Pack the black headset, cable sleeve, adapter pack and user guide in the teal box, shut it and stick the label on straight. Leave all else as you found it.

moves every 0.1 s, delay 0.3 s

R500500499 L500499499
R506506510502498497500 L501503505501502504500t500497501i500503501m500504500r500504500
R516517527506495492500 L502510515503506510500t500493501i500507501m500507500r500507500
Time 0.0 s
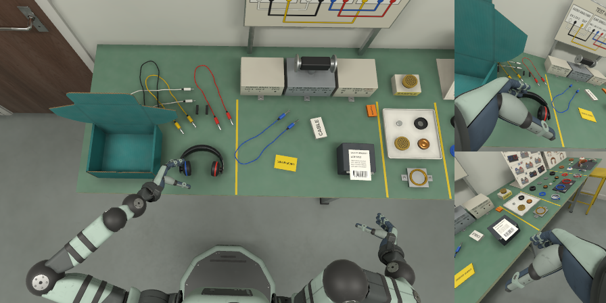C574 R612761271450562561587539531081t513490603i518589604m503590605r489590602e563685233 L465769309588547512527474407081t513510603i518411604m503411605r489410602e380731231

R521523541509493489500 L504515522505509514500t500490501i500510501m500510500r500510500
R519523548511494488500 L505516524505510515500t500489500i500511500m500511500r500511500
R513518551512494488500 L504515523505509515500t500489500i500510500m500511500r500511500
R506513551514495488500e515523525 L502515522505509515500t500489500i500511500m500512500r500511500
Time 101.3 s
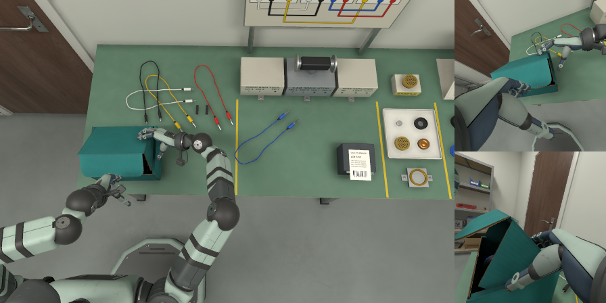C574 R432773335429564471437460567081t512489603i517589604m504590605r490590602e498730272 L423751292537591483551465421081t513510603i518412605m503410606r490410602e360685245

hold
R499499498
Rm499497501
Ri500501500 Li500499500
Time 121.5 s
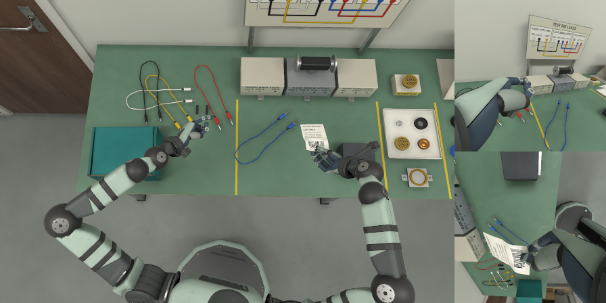C574 R568750328440530574507594468000t513535603i518542605m506543605r489539602e593703229 L486752338582558503504500400000t528435579i525407602m505466554r492468549e393718267

R456526518498500499500e475506531
R458531517498499499500e475509531
R468527512t506530482m498489494e481510525
R484514505e491507514
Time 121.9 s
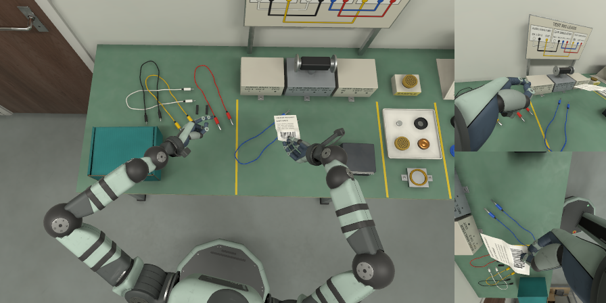C574 R547757337440533573509593465000t513535603i518542605m506543605r489539602e583704242 L486752338582557503504499400000t528435579i525407602m505466554r492468549e393718267

Re498504505
R502498498500500500500
hold
hold
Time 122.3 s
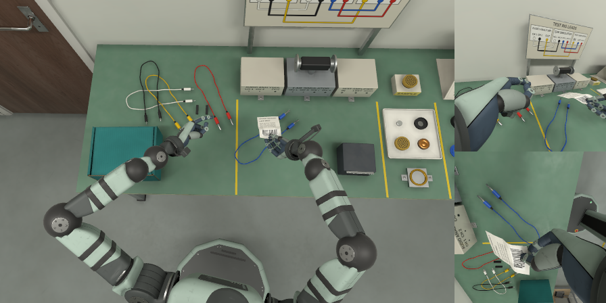C574 R539764341440535572510593464000t513535603i518542605m506543605r489539602e578706248 L486752338582557503504499400000t528435579i525407602m504466554r492468549e393718267

R500500499
hold
Rt507530482m498488493 L501499498
hold
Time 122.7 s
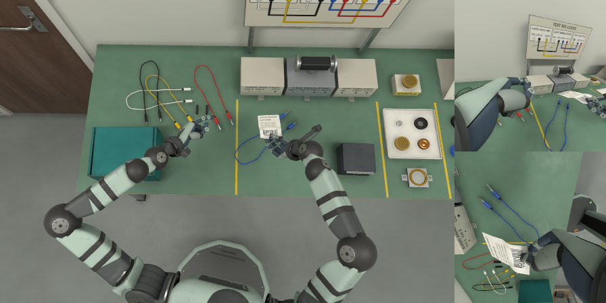C574 R539764341440535572510593463000t513535603i518542605m506543605r489539602e578706248 L486752338582557503504499400000t528435579i525407602m505466554r492468549e393718267

hold
Rm499490494
hold
hold
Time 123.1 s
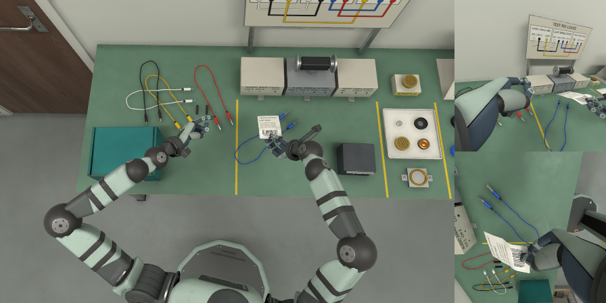C574 R539764341440535572510593463000t514535603i518542605m504543604r489539602e578706248 L486752338582557503504499400000t528435579i525407602m505466554r492468549e393718267

Rm497488493 B498505500
B494514500
B490525500
Rm499490494 L495499498501500499500 B486535500
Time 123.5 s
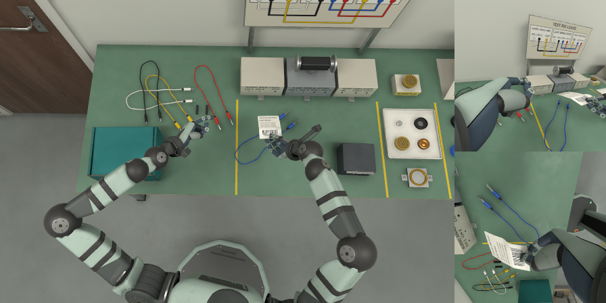C574 R539764341440535572510593463000t514535604i518542605m507543604r489539602e578706248 L486752338582558503504499400000t528435579i525407602m505466554r492468549e393718266

B482543501
B479551501
B477557501
B475562500
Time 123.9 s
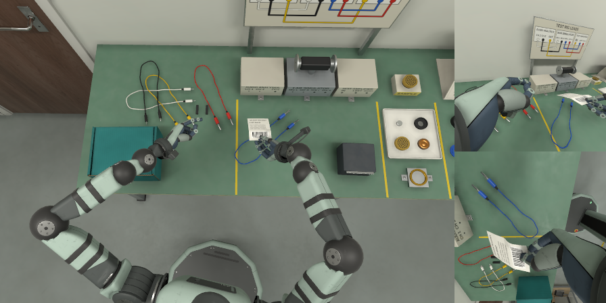C574 R524764338440535572510593464000t514535604i518542605m506542604r489539602e563706245 L472752336582557503504500400000t528435579i525407602m505466554r492468549e378718264

B474563500
B474564500
B474564501
B475561501
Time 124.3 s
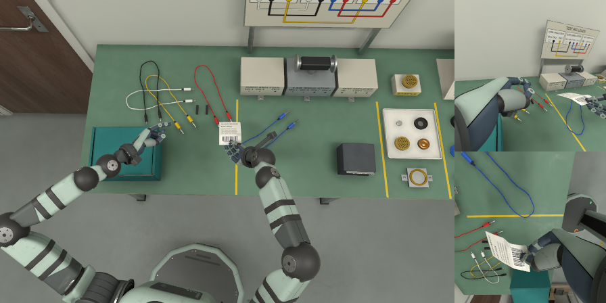C574 R497764334440535572510593463000t514535604i518542605m506542604r489539602e537706241 L445752331582557503504500400000t528435579i525407602m505466554r492468549e352718260

Rm498489493 B477556501
B480551500
B483543500
Rm499490494 B486534500
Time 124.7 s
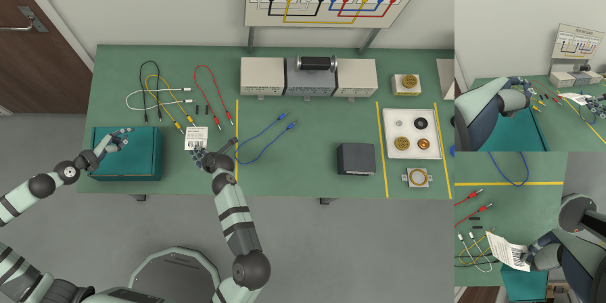C574 R469764330439535571511593464000t514535604i518542605m506542604r489539602e509706237 L416752327582557504504500400000t528435579i525407602m505466554r492468549e324718255

B490525500
B494515500
Rm500492496
hold
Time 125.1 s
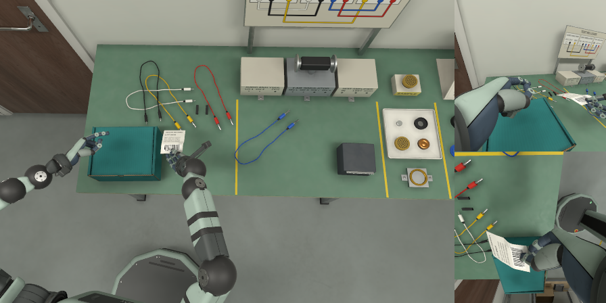C574 R453764327440535572510593464000t514535604i518542605m504542604r489539602e494706234 L400752324582557504504500400000t528435579i525407602m505466554r492468549e309718253

hold
Rt506530482m502494496
hold
hold
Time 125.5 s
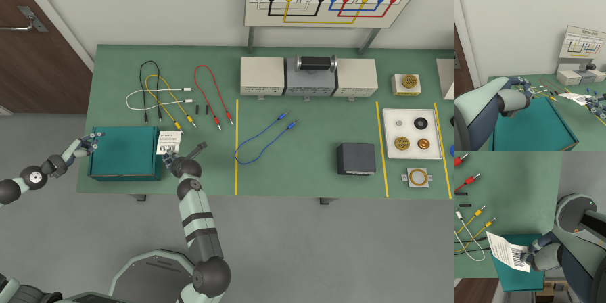C574 R453764327439535572510593463000t514535603i518542605m502542605r489539602e492706234 L400752324582557504504500400000t528435579i525407602m505466554r492468549e307718252

Rt505530483m500491495
Rm500490495
hold
hold
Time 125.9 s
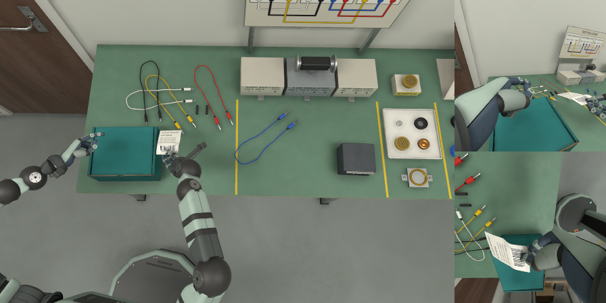C574 R452764327439535571510593464000t514535603i518542605m504543605r489539602e492706234 L399752324582557504504500400000t528435579i525407602m505466554r492468549e307718252

R482489498m498488492 L487506485496503505500
R462480498 L474513473491506509500
R449481497 L467516473489508511500
R447491497500500499500t505530482m500491494 L470517484489508511500
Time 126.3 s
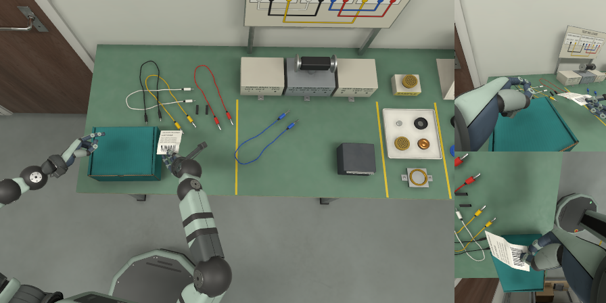C574 R450763327439535571510593463000t514535604i518542605m507543605r489539602e491705234 L398754322580559501503498400000t528435579i525407602m505466554r492468549e305719251

R448497498m500492495 L477517504489507512500
R449501499m501493496 L482517522489507512500
R450503499i497477487m502495498 L486517536489508512500
R451507498m501493497 L488516540490507511500
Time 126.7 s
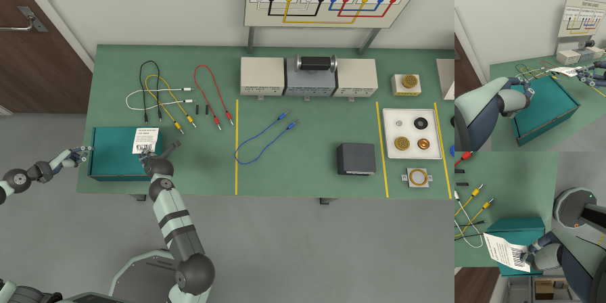C574 R428758326440535571511592464000t514535604i518542605m502542604r489539602e479703237 L385761315570570483494482402000t528435579i525407602m505466554r492468549e302719247

R463515497m500491495 L494509526494504507500
R478522496 L498502509
R490525493m502493496
R497523492 L504499497
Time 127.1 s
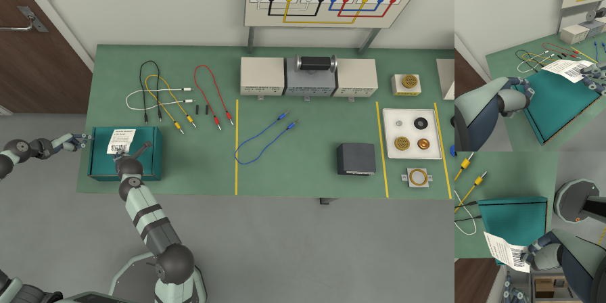C574 R409762327440536571511592463000t514536604i518542605m502543605r489539602e468705242 L380768329557575467488467406000t528435579i525407602m504466554r492468549e316714258

R501524492 L521504496
R502523494m501491495 L539509496
R502516496 L544513496
L539514496
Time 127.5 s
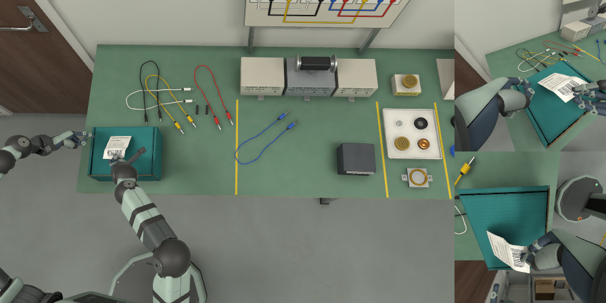C574 R405772324440535572511593464000t514536604i518542605m504543605r489539602e468708244 L382768329557575467489467406000t528435579i525407602m505466554r492468549e318714259

L528515496500500500500
Rt505529483m502492496 L520515496
L511510497
hold
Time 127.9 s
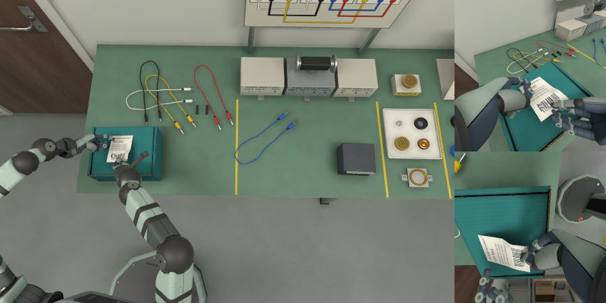C574 R406776323440535571511592463000t514535604i518542605m502543605r489539602e469710245 L398774328557575467489467406000t528435579i525407602m505466554r492468549e325714264

hold
Rm501491494
hold
hold
R502499499
